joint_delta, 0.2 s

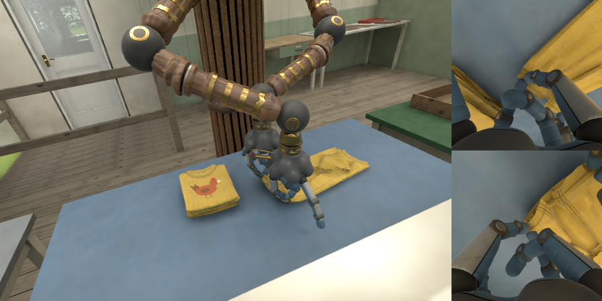R joints 83 64 -122 101 59 -68 -39, 491 -445 49, -4 4 -100, 34 94 3, 0, tips 0 -8 177, -26 0 113, 0 12 179, -139 0 161. L joints -31 52 -86 63 50 -73 -11, 357 -396 48, 4 -6 -100, 33 94 -5, 0, tips 0 8 177, 141 0 160, 0 -12 179, 26 0 113. Torso joints 549. Base. Camera 774 -930 586, -63 56 -54, 71 70 -11

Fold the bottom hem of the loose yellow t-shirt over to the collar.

R493506508513504484512499t500505498i500500500m500493497r499500499 L517502498528498482505500t500495497i500500500m500505497r500500501 B500500500
